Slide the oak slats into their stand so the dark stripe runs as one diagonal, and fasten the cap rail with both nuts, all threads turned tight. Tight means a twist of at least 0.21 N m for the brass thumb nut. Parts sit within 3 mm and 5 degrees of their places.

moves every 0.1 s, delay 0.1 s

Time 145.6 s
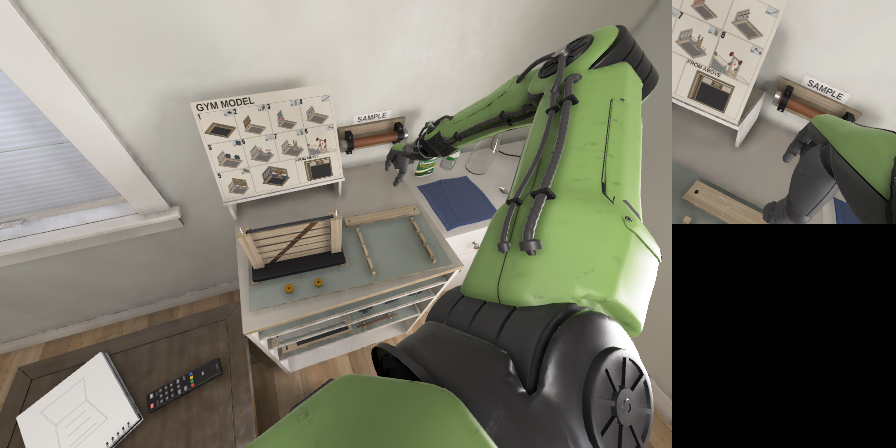C551 R545633405481598496477500597037t515511624i515582625m506544575r490540566e576537333 E467552

hold
R500500499
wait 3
R500501500
R500505500e499505500
R500511500e499511500
R499517500e500517500
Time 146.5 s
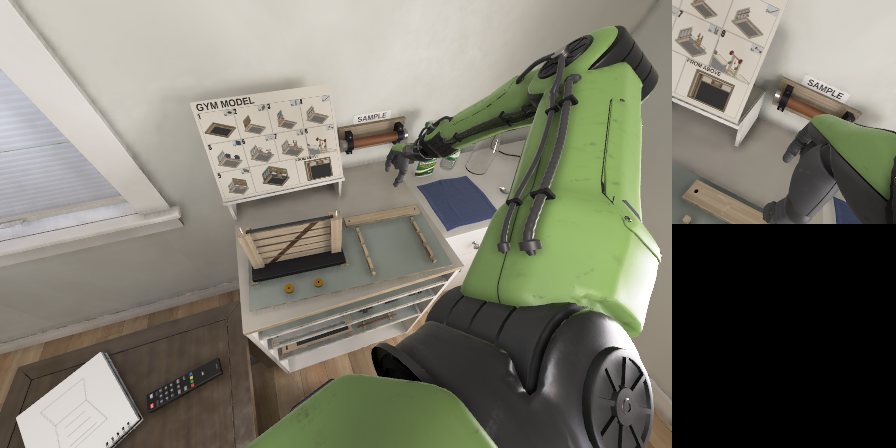C551 R545634405481598496477500597037t515511624i515582625m506544575r490540566e576538333 E467552

R499522500e499521501
R500526500e497523502
R500529500e496524502
R500527501e497523502
R499525501e499523501
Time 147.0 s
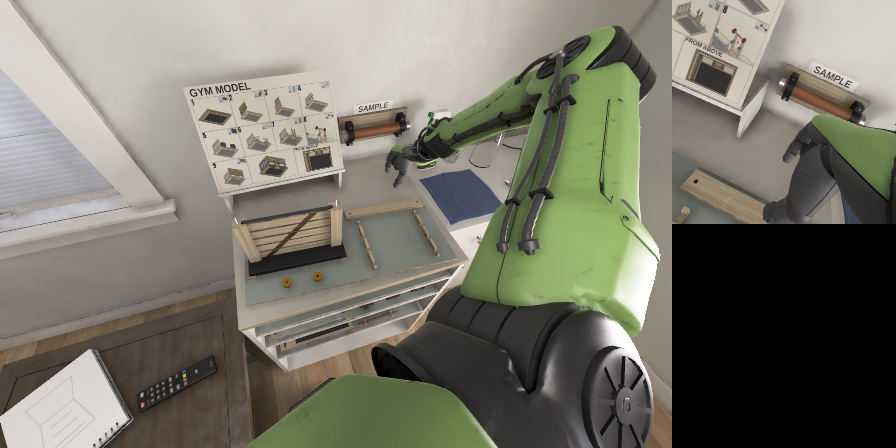C551 R545635404482598495478500597037t515511624i515582625m506544575r490540566e576538333 E467552

R500524501e499523501
R500524501e500523500
R500524501e500523500
R499525501e499523501
R499525501e499523500
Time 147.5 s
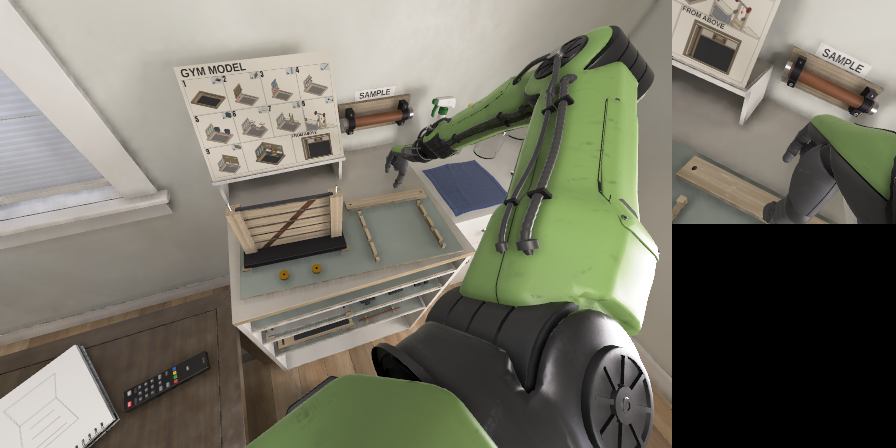C551 R545635404482598495478500597037t515511624i515582625m506544575r490540566e576538334 E467552

R500525501e499523500
R500524501e500523500
R500525501e500523500
R499525501e500523500
R499524501e500523500
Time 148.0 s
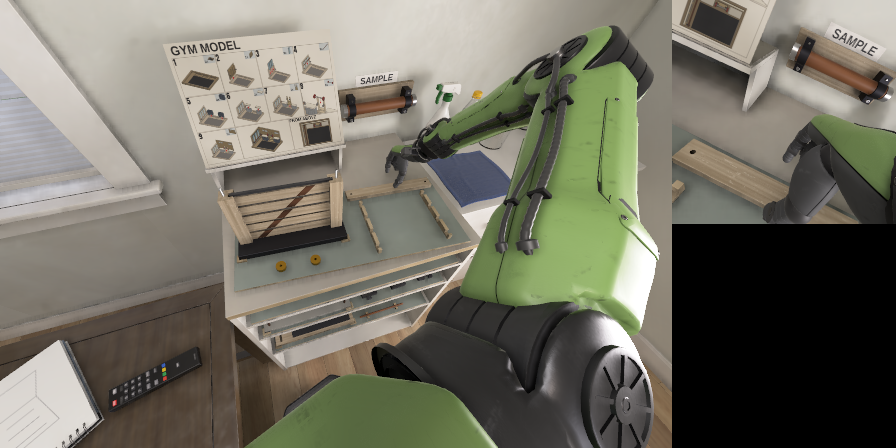C551 R545635404482598495478500597037t515511624i515582625m506544575r490540566e575538334 E467552

R499522501e501523499
R500518501e503522498
R500513500e503517498
R500507500e501508499
hold
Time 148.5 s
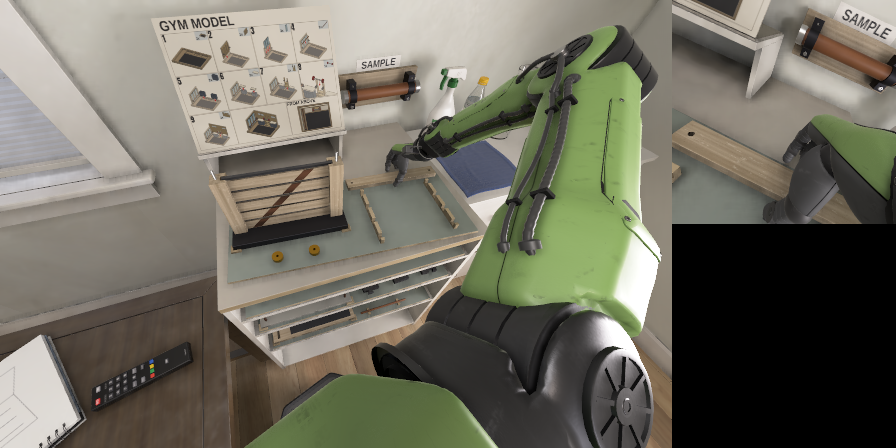C551 R544634405481598496477500597037t515511624i515582625m506544575r490540566e576537333 E467552

hold
hold
hold
Rt500506500i500495500
hold
Ri500495500
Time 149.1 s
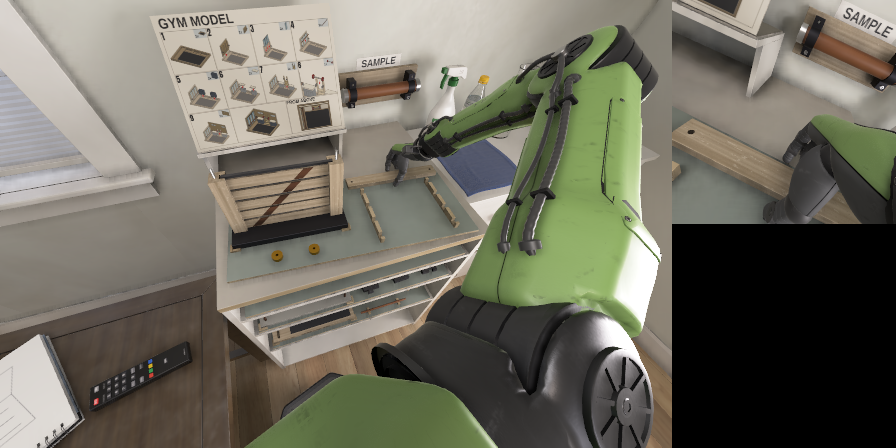C551 R545634405481598496477500597033t515514624i515580625m506544575r490540566e576537333 E467552

Rt500504500i500495500
Rt500504500i500495500
Ri500495500
Rt500504500i500495500
Rt500504500i500498500
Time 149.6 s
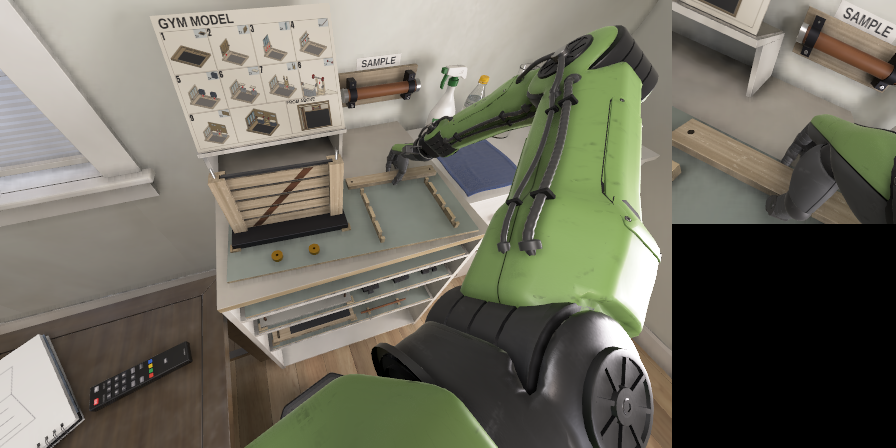C551 R545634405481598496477500597023t515520624i516572626m506544575r490540566e576537333 E467552

Rt500504500i500501500
Rt500503499i500496499r500500499
Rt500508498i500490498m500500497r500500497
Rt500512497i501484496
Rt501513497m500500497r500500497
Rt501514497i502486497m500500497r500500497
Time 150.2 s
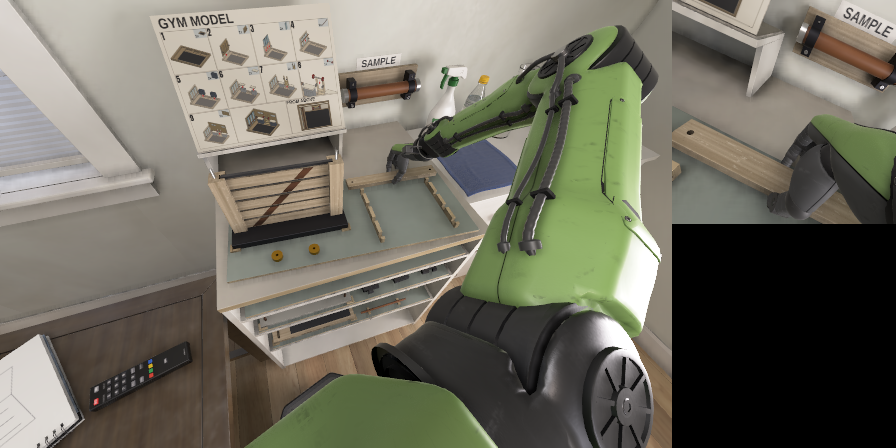C551 R545634405481598496477500597020t515522624i515570625m506544572r490540563e576537333 E467552

Rm500500497r500500497
Rm500500497r500500497
Rm500500497r500500497
R500499500
R500496500m500500497r500501497e500496500
